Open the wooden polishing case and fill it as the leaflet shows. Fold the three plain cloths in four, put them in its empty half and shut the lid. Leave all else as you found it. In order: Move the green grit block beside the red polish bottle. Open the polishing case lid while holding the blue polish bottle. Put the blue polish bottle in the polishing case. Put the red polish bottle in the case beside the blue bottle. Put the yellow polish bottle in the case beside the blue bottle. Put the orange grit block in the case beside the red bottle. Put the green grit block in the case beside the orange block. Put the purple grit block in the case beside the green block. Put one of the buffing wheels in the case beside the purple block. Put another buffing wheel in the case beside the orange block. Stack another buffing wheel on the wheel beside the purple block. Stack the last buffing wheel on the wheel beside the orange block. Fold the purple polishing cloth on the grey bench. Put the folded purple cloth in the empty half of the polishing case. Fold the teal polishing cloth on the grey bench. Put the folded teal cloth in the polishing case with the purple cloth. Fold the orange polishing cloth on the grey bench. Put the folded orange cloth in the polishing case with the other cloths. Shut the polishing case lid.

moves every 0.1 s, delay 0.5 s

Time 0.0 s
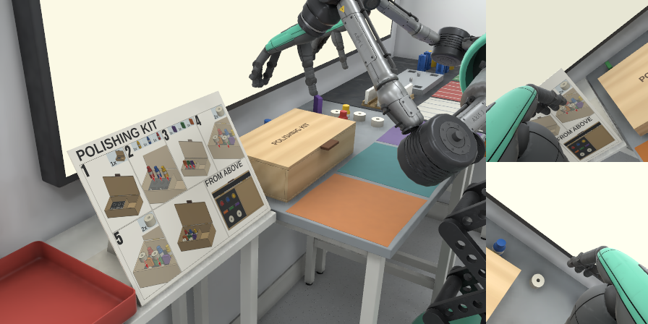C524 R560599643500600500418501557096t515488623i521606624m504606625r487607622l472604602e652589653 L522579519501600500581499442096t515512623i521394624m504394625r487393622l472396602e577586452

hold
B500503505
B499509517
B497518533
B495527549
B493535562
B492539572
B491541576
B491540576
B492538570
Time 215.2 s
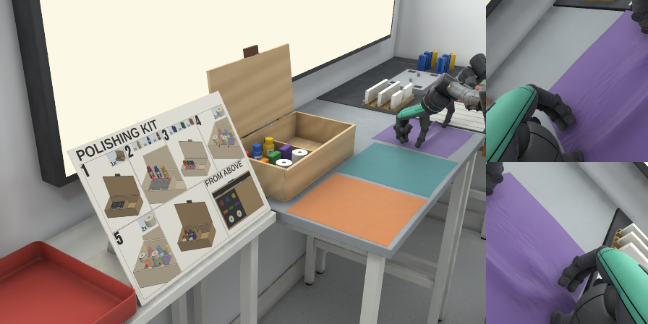C524 R656654664500600500410500544029t515523624i524567625m506568625r490540566l478539560e758612683 L625654627500600500561500421029t515478624i524434625m506434625r490460566l479461560e636590523

Rt500505500i500494500m500496500 Lt500495500i500505500m500505500
Rt500505500i500494500m500496500 Lt500495500i500506500m500505500
Rt500505500i500494500m500496500 Lt500495500i500506500m500505500
Rt500505500i500494500m500495500 L499502499t500495500i500506500m500505500
Rt500506500i500493499m500495500 Lt500495500i500506499m500505500
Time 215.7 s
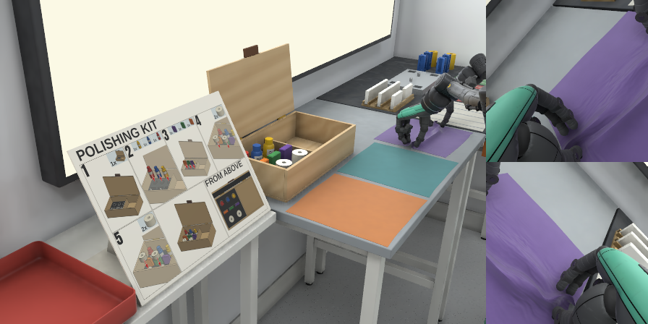C524 R655654664500600500410500544016t515529624i524559626m506561625r490540566l478539560e758612683 L625654627500600500561500421016t515472624i524442626m506442625r490460566l479461560e636590523

Rt500506500i500493498m500495500 Lt500495500i500507498m500505500
Rt500506500m500495500 Lt500494500m500505500
Rt500507500m500495500 Lt500494500
Rt500503499m500494499 Lt500497499i499500500m500502499
Rt501507498i498498500m500497499 Lt501489497i498504499m499506497r500500499l500500499
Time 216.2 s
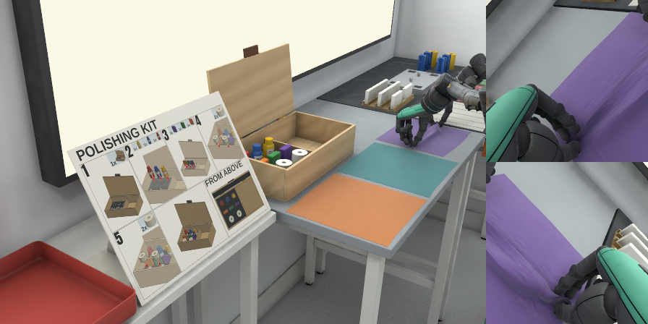C524 R655654664500600500410500544003t515535625i524552626m506555625r490540566l478539560e758612683 L625654627500600500561500421003t515467624i524449626m506449625r490460566l479461560e636590523

Rt501514495i497495498m499495497r500500499l500500498 Lt502482494i497507497m499509495r500500497l500500497
Rt502521493i496492497m499492495r500500497l501500497 Lt502478492i496510496m498511494
Rt503523492i497490496m499491495 Lr500500497
Rt503523492r500500497l501501497 Lr500500497l501499497
Rr500500497 Lr500500497
Rl501500498 Lr500500497
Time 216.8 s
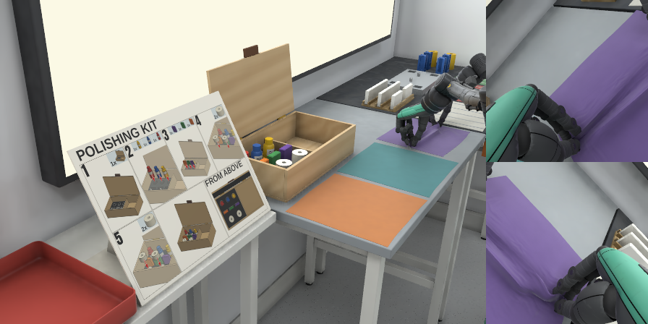C524 R655654664500600500410500543000t514536625i525550626m507551626r490540566l478539560e758612683 L625654627500600500561500421000t515465625i525451625m507451626r490460566l479461559e636590523

Rr500500497l500500498 Lr500500497l500500498
Rl500500498 Ll500500498
Rr500501497l500500498 Lr500499497l500500498
Rr500501497l500501498 Ll500499498
Rl500501498
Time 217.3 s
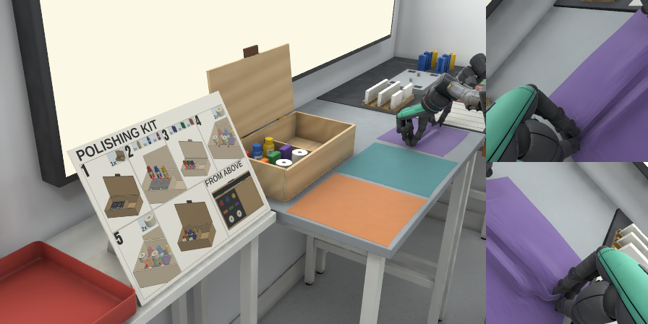C524 R655654664500600500410500543000t514538625i525550626m507550625r490540561l479540555e758612682 L625654627500600500561500421000t515465625i523452625m508451626r490460560l479460554e636590523

R500502501r500501498 L500502500r499499499
R500501501r500501499l500501499 L500500500l500499499
R500498501l500501499 L500498500r499499499
R501496500r500502499 L499496499m497510495r500499499
R500492501 L499492500r500498499
R499489501 L499489500
R498485502500500501500 L499486500501499501500e498492499
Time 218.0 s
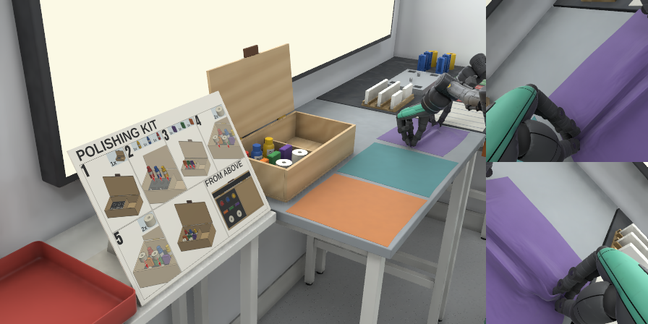C524 R655654664500600500410500544000t514538625i525550626m507550625r490541557l478541552e758612683 L625654627500600500561500421000t515465625i523452625m508451626r490459557l478459552e636590523

R497482503501499502500 L498483500
R497480504 L497480501502499501500
R496479504501498502500 L497479501502498501500
R496479504501498502500 L497479501
R496479504501498502500e497491505 L497479501501498502500
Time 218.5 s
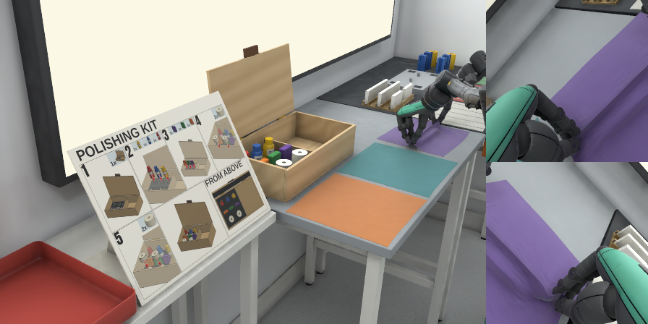C524 R655650665500600500410500543000t514538625i525551626m507550625r490543556l478542551e757611683 L625650627500600500562500421000t515464625i523452625m507452626r490457556l478458551e636588522

R497479504501499502500e497490505 L497478501501499502500
R496479504501498502500 L498479501502498502500
R496479504501498502500 L498479500
R496479504501498502500 L498480500502498501500
R497482503 L497481501502499501500
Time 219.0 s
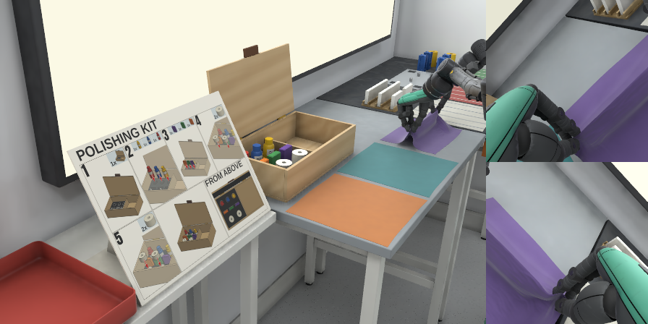C524 R653641666497600501409497541000t514538625i525551626m507550625r490543556l478542551e756608685 L623641627498600503564503423000t515464625i523452625m507452626r490457556l478458551e635585522

R497485503501499501500 L498485501501499501500
R498490502 L498490500
R500496501500500501500
hold
hold
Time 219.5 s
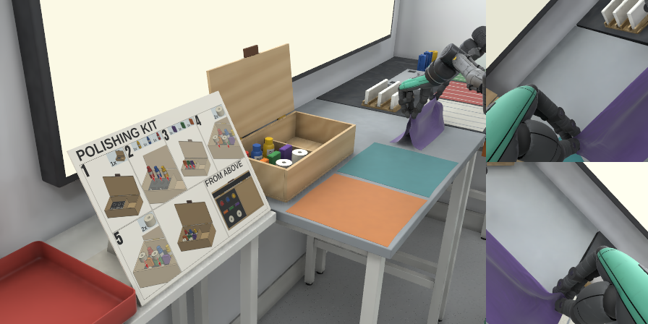C524 R651630668493600503408493538000t514538625i525551626m507550625r490543556l478542551e754604687 L622630628495600506566508425000t515464625i523452625m507452626r490457556l478458551e635582521

hold
hold
hold
hold
hold
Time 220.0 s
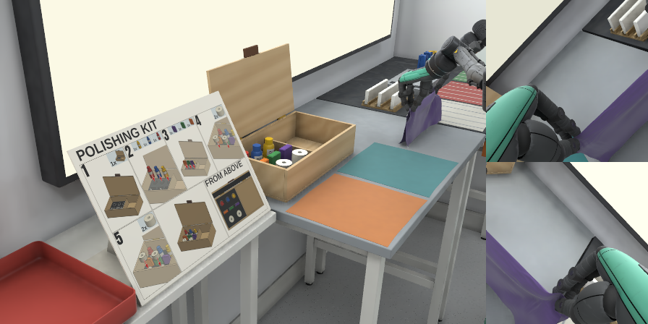C524 R650627669492600503408491538000t514538625i525551626m507550625r490543556l478542551e754604687 L621627628495600506566508426000t515464625i523452625m507452626r490457556l478458551e635581521

hold
hold
hold
hold
hold
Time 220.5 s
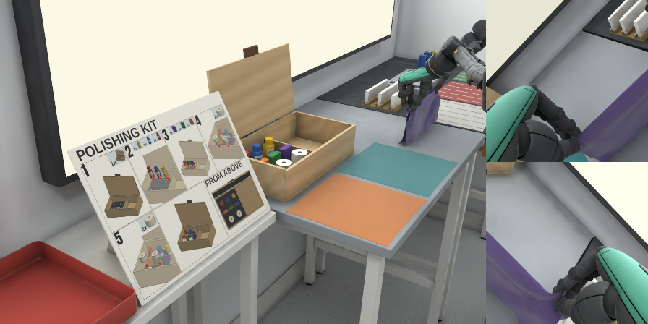C524 R650627669492600503408491538000t514538625i525551626m507550625r490543556l478542551e754604687 L621627628495600506566508426000t515464625i523452625m507452626r490457556l478458551e635581521

hold
hold
hold
hold
hold
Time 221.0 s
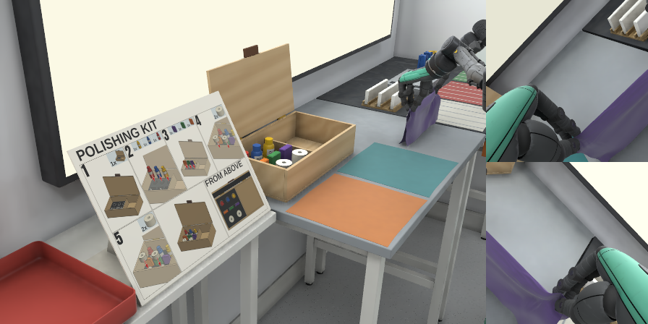C524 R650627669492600503408491538000t514538625i525551626m507550625r490543556l478542551e754604687 L621627628495600506566508426000t515464625i523452625m507452626r490457556l478458551e635581521

hold
hold
R504501498501500501500 L503501497502500502500
R508502495502500503500 L507502495503500503500
R513504492503500506500 L512503491505500505500
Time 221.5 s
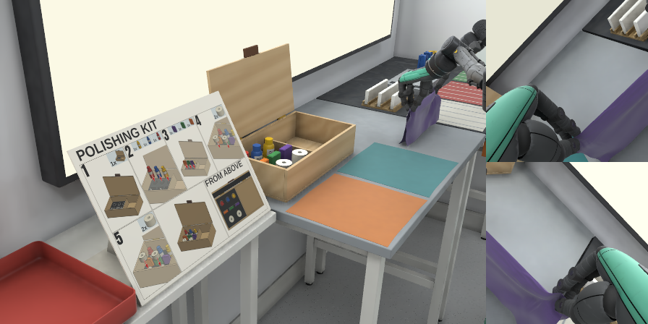C524 R650627669492600503408491538000t514538625i525551626m507550625r490543556l478542551e754604687 L621627628495600506566508426000t515464625i523452625m507452626r490457556l478458551e635581521

R516505490503499508500 L515504489506500506500
R517506489503499508500 L517507487506500506500e505503481
R517507489503500508500 L517508487506500505500
R516510489503500508500 L516510488506500505500
R516511489503500508500 L515511489506500506500
R515511490503500508500 L515512489506500506500
R515511490503500507500 L515511489506501506500
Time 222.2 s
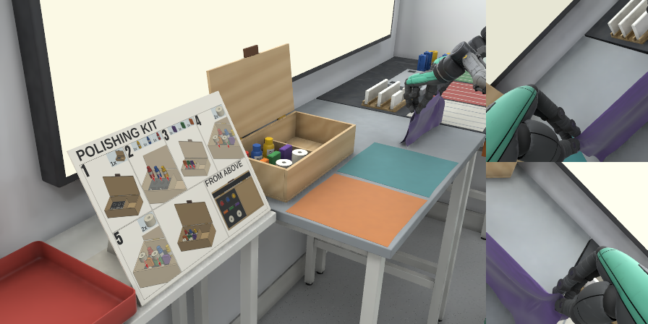C524 R655629665482598507409481537000t514538625i525551626m507550625r490543556l478542551e763606687 L627629625487598514565519427000t515464625i523452625m507452626r490457556l478458551e637583514

R515512490503500507500 L514512489506501505500
R514513491503500508500 L513513490506500505500
R513514492503500508500 L512514491506500506500
R513515492504500507500e518501496 L513515491506500506500
R512516492504500507500 L512516491506500505500
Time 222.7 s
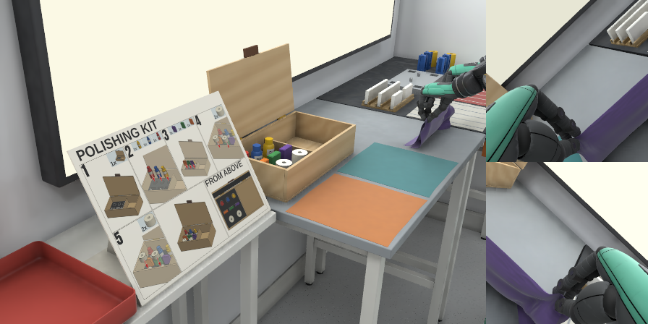C524 R663634660469594512413467536000t514538625i525551626m507550625r490543556l478542551e774608686 L634634619477594525563534430000t515464625i523452625m507452626r490457556l478458551e640587507

R512515492503500507500 L512515491506500505500
R512515492502500507500 L511515492505500505500
R511514493502499506500 L510514493505500505500
R509514494502499505500 L509514494504500504500
R508512495502500503500 L508513494
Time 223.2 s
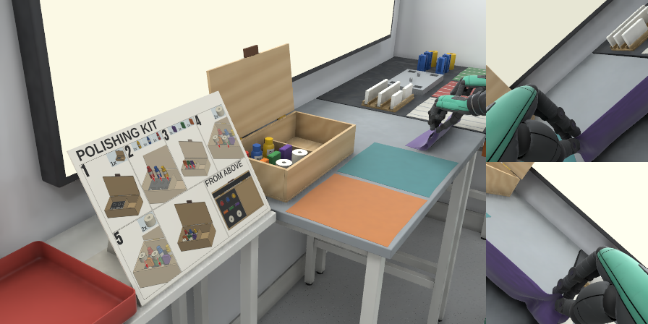C524 R669640656457588518418453534000t514538625i525551626m507550625r490543556l478542551e783610683 L640640615469589535559547434000t515464625i523452625m507452626r490457556l478458551e644592501

R508511495502500503500 L507512494502500502500
R508511495501500503500 L507511494502500502500e502504499
R507510496501500503500 L507510495502500502500
R505507497 L505506497
R502504498 L502504498501500501500
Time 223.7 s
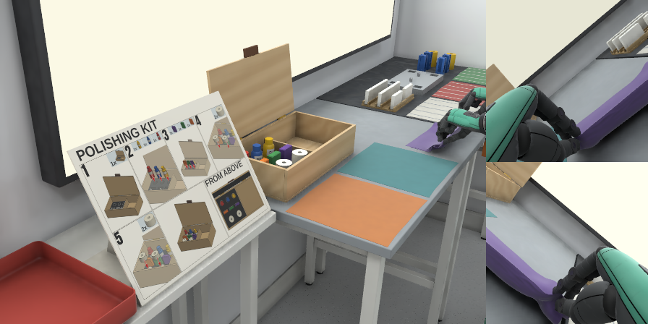C524 R673647653449584520423445532000t514538625i525551626m507550625r490543556l478542551e790612680 L644647612463583541556555438000t515464625i523452625m507452626r490457556l478458551e647597499

hold
R500500500 L500500499
hold
hold
hold
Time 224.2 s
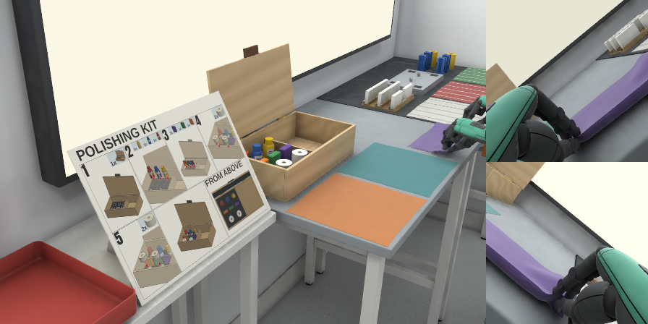C524 R676651651446581522425441531000t514538625i525551626m507550625r490543556l478542551e792613678 L647651610461581543554558439000t515464625i523452625m507452626r490457556l478458551e648599499

Rt502520493i496491497m499493496r500500501 Lt502481493i498508497m498508495
R500499500t502514496i497495498m499496498r500498504l500499501 L500499500499500499500t501486496i499503499m499503497r500500503l501501503
R500498500500500499500t501502498i499504499m500505499r500497508l501499504 Lt500497499i500493500m500493499r500504506l501502507
Rt501502499i499502499m500503500r500498505l501498505 L500498500499500499500i500494500r500503509l501502505
R501498500499500498500t501496499i500510500m500508500r500499503 L500498500499500499500t499504499i500489500m501487500l500501503
R501497500t500498500i499505500m500504501r500500502 L500497500499500499500t499502500i500493500m501494501r500500504l500500502
R501497500499500498500t500492500i499508500m500508500l500500502 L501497500499500499500t499507500i500492500m500493500r500500502
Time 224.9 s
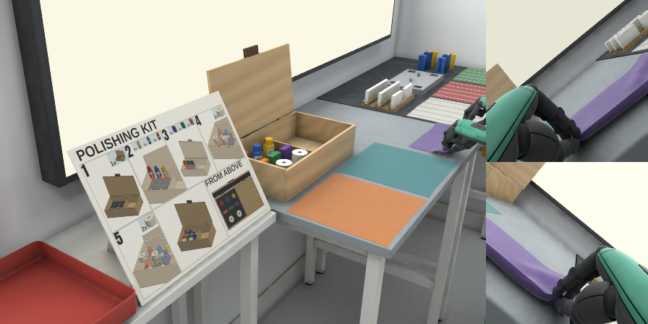C524 R676651651446581522425442531000t514538625i525551626m507550625r490543556l478542551e792613678 L647651610461581544554559440000t516464625i524452625m505453625r490457556l478458551e648599499

R501497499499500498500t500497500i500501500m500502500r500500502 L502496499498500498500t500503500i500497500m500498500l500500502
R502496498499500497500t500493500i500506500m500506500r500500502l500500502 L503495498498500498500t500508500i500493500m500493500
R503494497499500497500t500498500i500501500m500502500r500500502l500500502 L504495498497500498500t500503500i500498500m500497500
R504494497498500496500t500493500i500507500m500507500 L504495497497500497500t500508500i500493500m500493500l500501501
R504493497498500495500t500498500i500501500m500502500 L504493498496500497500t500503500i500498500m500498500
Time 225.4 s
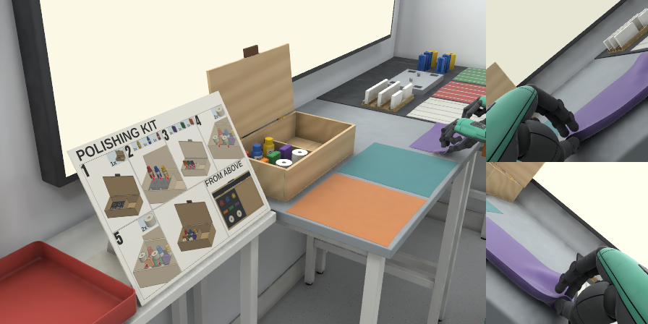C524 R676651651448583521424444531007t515536624i524559626m506558626r490540563l479540556e792612679 L647651610462583542555556439008t515464624i524441625m507441625r490460565l479460557e648598499

R503490498497500493500t500493500i500507500m500507500l501499501 L502489499495500495500t500508500i500493500m500493500
R501486499497500491500t500498500i500501500m500501500 L501486500493500494500t500502500i500498500m500498500l501500500
R500483500496500490500t500493500i500507500m500507500 L500483500492500492500t500507500i500493500m500493500
R499482499495500489500t500498500i500501500m500501500 L500482500491500492500t500502500i500498500m500497500
R499485500496500490500t500493500i500507500m500507500 L499484501492500493500t500507500i500493500m500493500
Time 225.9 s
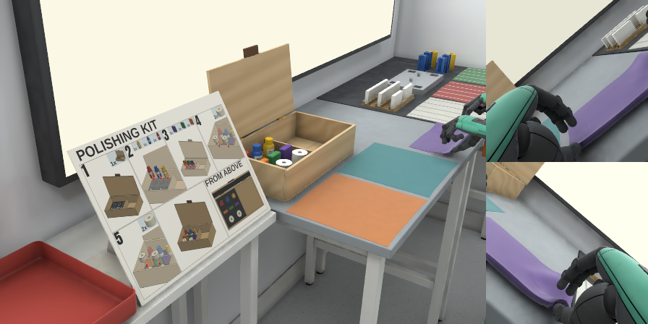C524 R678648649453586519420450533023t515528624i524566626m506566625r490540566l478540559e792611680 L649648608466586538558551436025t515473624i524433625m506433625r490460566l478461559e648596498

R499489500497500493500t500493500i500507500m500507500 L500489502494500495500
R499494500498500496500 L500495502497500497500
hold
hold
hold
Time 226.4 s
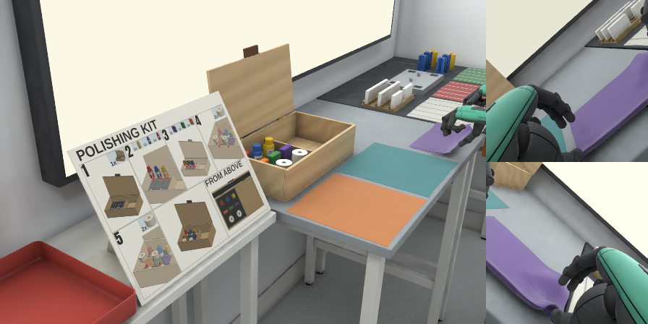C524 R679641649468594513413466536033t515523624i524571626m506571625r490540566l479539560e786609683 L650641608477594526562535430037t514479624i524427625m507427625r490460566l479461559e645591499

hold
hold
R500499503500499499500 L500499501499503500500
R500497506500497497500 L501499504498507499500
R498495511500494496500 L500499509496512499500e496490501
R496495514499493495500 L500501513495516499500
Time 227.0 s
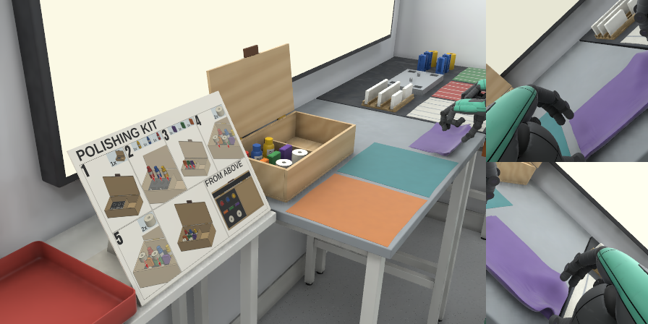C524 R678640649472595511412470536046t515516624i524578626m507578626r490540566l479539560e784609684 L650640608479595523563531429046t514483624i524423625m507423625r490460566l479461559e644590500

R495495516499492494500 L500501515495518499500
R495494515498492493500 L500501515495518498500
R496494515499492493500 L499500514495517498500
R496494515499493494500 L499501515495517498500
R496495516499492494500 L500501515495518498500
R495495516498492494500 L500501515495518498500
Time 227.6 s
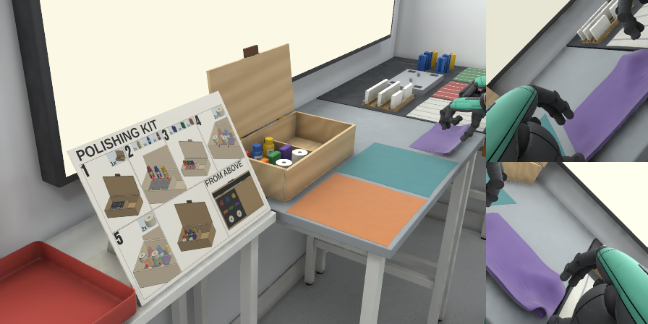C524 R678638653477597508408475529046t515516624i524578626m507578626r490540566l479539560e785603687 L650640612484597521550526417046t514483624i524423625m507423625r490460566l479461559e642587501

R495495515498492494500 L499500515496517499500
R495495515499493494500 L499501515496517499500e491489519
R495495515499493493500e492492505 L500501515495518498500
R496495515499493494500 L500501515495518498500
R496495513499493495500 L500501515495517499500
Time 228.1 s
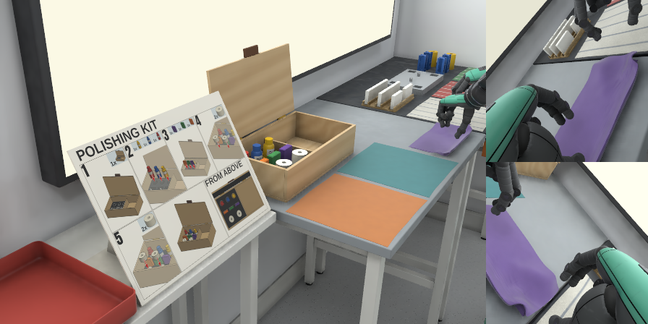C524 R676636661487599504402487516046t515516624i524578626m507578626r490540566l479539560e784597690 L650641619493599515523516404046t514483624i524423625m507423625r490460566l479461559e639583507

R498498508499495496500 L501504514495517499500
R499498504 L502507514496518500500
L502510513497518500500
R500500500500500500500 L502512512498518501500
R500500500 L502513511498518501500
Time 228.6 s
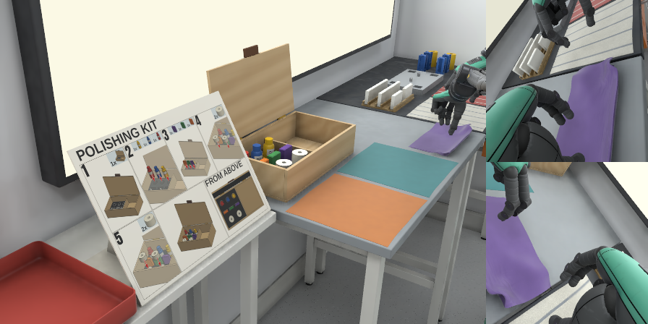C524 R674634668497600501400497504046t515516624i524578626m507578626r490540566l479539560e780594692 L650642627499600508493508401046t514483624i524423625m507423625r490460566l479461559e635578518

L503514511498519501500
L503513511498518501500
L502511509499514501500
L501508506499509501500
L501506502
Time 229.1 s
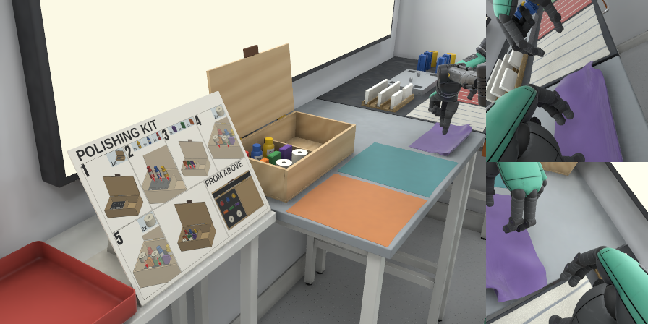C524 R674633670500600500400500501046t515516624i524578626m507578626r490540566l479539560e779594692 L651646633501600502463502407046t514483624i524423625m507423625r490460566l479461559e634581530

L500505500
L500504500
L500504500
L500504500
hold
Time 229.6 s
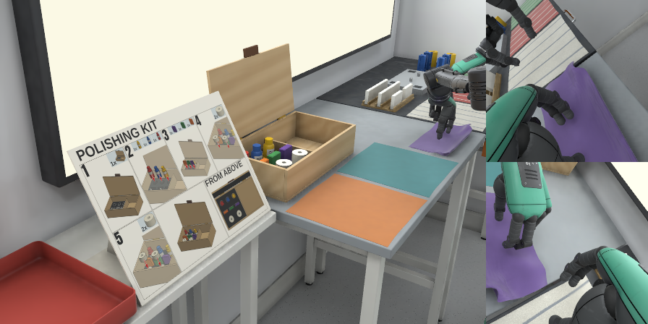C524 R674633670500600500400500501046t515516624i524578626m507578626r490540566l479539560e779594692 L652652637500600499442499418046t514483624i524423625m507423625r490460566l479461559e635585538

L500501500
hold
hold
L500501500
L501502500t501497500i500502500m500502500
